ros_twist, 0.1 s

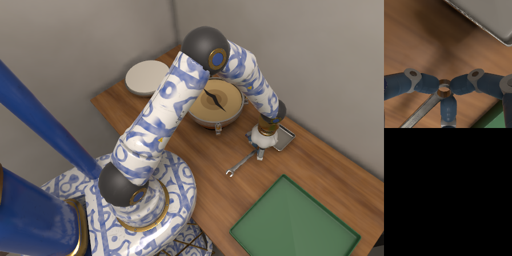R 512 81 820, 2 2 -100, 42 -91 -1, 15, tips 0 -19 132, 12 5 131, -12 8 131. Base. Camera 172 -254 1642, 14 54 -83, 93 -35 -7

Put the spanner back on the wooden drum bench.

twist: {linear: {x: -0.002, y: -0.001, z: -0.085}, angular: {x: 0.02, y: 0.01, z: -0.26}}
gripper: {position: 0.000}
thumb: {thumb_x: 0.000, thumb_y: 0.000, thumb_z: 0.000}
index: {index_x: 0.000, index_y: 0.000, index_z: 0.000}
middle: {middle_x: 0.000, middle_y: 0.000, middle_z: 0.000}
cmd_vel: {linear: {x: 0.000, y: 0.000}, angular: {z: 0.00}}
